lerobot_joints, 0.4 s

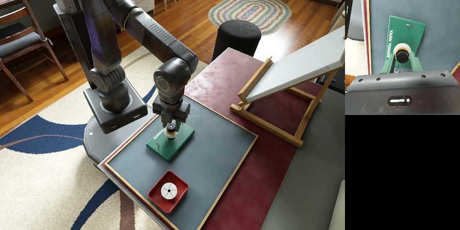R joints -21 19 92 0 69 75, 469 84 105, 0 0 -100, 81 58 0, 37. Torso joints 192. Camera 797 -129 670, -51 34 -79, 54 84 1
{"j1.pos": -20.6, "j2.pos": 18.7, "j3.pos": 91.7, "j4.pos": 0.0, "j5.pos": 69.3, "j6.pos": 75.1, "grip.pos": 33, "t1.pos": 192.1}

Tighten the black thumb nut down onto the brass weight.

{"j1.pos": -20.6, "j2.pos": 19.0, "j3.pos": 91.4, "j4.pos": -0.2, "j5.pos": 69.8, "j6.pos": 23.1, "grip.pos": 33, "t1.pos": 192.1}
